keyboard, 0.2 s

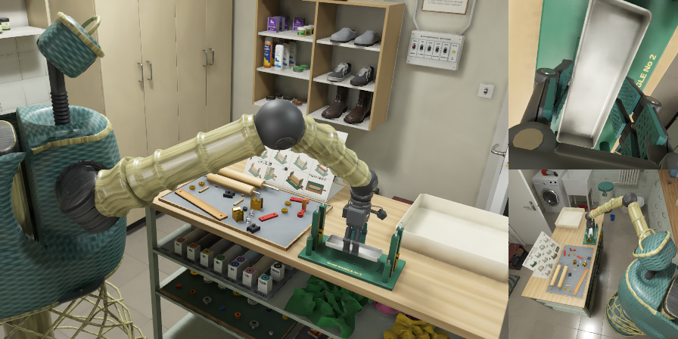R 362 840 1282, 0 100 -1, -50 0 -86, 56. Base. Camera 908, 2 41 91, 100 -4 0

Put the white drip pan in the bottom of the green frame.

> d1 f6 x5
